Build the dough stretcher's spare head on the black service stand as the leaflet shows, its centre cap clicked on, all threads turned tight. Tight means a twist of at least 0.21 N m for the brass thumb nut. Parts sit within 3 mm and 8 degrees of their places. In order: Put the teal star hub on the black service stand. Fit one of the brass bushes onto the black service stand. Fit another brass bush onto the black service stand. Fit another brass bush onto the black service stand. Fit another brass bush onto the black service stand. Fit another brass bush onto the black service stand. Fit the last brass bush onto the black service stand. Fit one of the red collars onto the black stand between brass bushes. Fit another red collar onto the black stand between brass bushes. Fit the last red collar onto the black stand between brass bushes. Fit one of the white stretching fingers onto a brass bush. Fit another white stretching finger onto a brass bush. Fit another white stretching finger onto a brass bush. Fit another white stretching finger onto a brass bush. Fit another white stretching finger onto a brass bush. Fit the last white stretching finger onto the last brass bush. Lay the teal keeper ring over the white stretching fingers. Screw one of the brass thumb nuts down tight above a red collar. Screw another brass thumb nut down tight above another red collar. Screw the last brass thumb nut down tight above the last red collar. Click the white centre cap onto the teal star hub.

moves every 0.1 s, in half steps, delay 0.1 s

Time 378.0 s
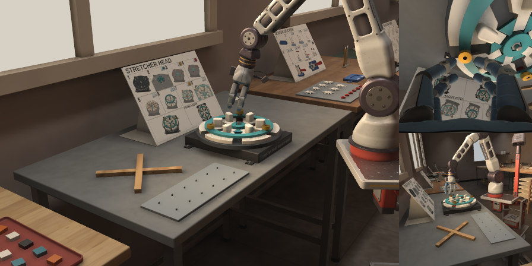C520 R533616649476597502492500400032t519476647i518524646m482524646r482476646e611493614

R500516492500418500500
R501512493501436501500
R501508496501456501500t500503499i500499500m500499500r500501500
R501504499500478500500t500506499i500496500m500496500r500504500
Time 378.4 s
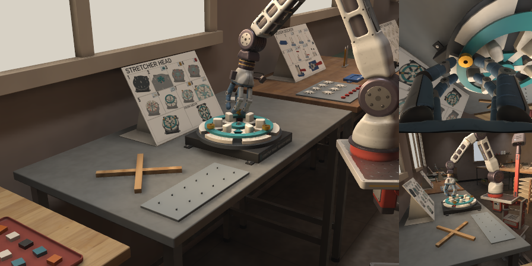C520 R533619647478597489543500410032t519476647i518524646m482524646r482476646e608495617

Rt500505500
Rt500504500i500496500m500496500r500504500
R500500500500500500500t500499500i500501500m500496500r500504500
Rm500496501r500504501
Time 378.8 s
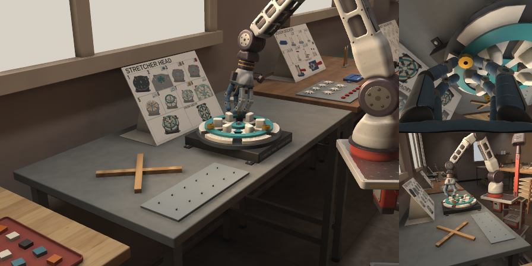C520 R533620647479597488549500413025t519481647i518522647m482520646r482480646e607495618

Rt500507498i500490497m500492498r500508498
Rt500518494i500475491m500480491r500520491
Rt500526488i500465482m500470482r500530482
Rt500523489i500468484m500479488r500521488
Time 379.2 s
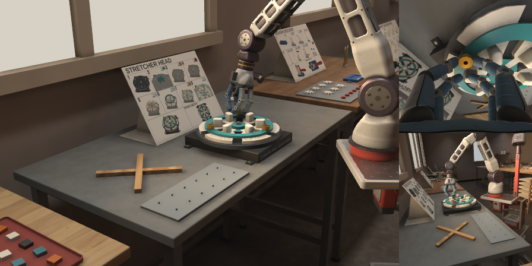C520 R533620647479597488549500413022t519482646i518520646m482506642r482494642e607495618

R500500500500504500500t500524488i500467483
R500500500500522500500t500525487i500464481m500480489r500519489
R500500503500542500500m500480488r500520488
R500500506499562499500t499526487
